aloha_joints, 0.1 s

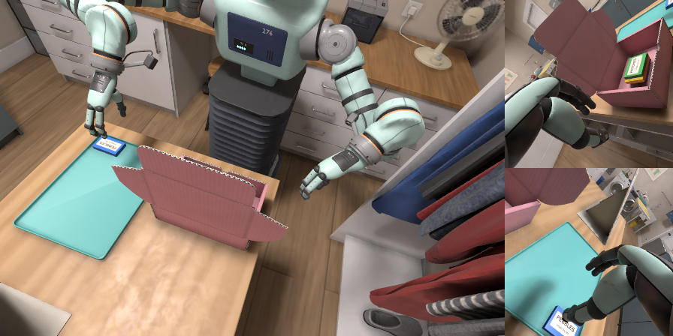R joints 91 69 -63 112 92 -91 91, 570 -179 976, 1 0 -100, 100 6 1, 63, tips 13 1 105, 18 77 105, 3 78 105. L joints 44 49 13 110 107 -113 30, 542 298 993, 17 -12 -98, -79 58 -21, 34, tips 13 -16 104, 18 -62 106, 3 -62 105. Torso joints 171. Base. Camera 876 224 1439, -59 -11 -80, -36 92 14
[0.767, 0.857, 0.231, 1.915, 1.861, -1.976, 0.531, 0.42, 0.013, -0.016, 0.104, 0.018, -0.062, 0.106, 0.003, -0.062, 0.105, 1.588, 1.205, -1.096, 1.956, 1.605, -1.592, 1.581, 0.78, 0.013, 0.001, 0.105, 0.018, 0.077, 0.105, 0.003, 0.078, 0.105, 0.171, 0.000, 0.000, 0.000]

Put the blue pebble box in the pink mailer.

[0.768, 0.858, 0.230, 1.914, 1.861, -1.976, 0.531, 0.42, 0.013, -0.016, 0.104, 0.018, -0.062, 0.106, 0.004, -0.061, 0.105, 1.468, 1.310, -1.073, 1.996, 1.538, -1.478, 1.483, 0.79, 0.013, 0.001, 0.105, 0.018, 0.077, 0.105, 0.003, 0.077, 0.105, 0.171, 0.000, 0.000, 0.000]
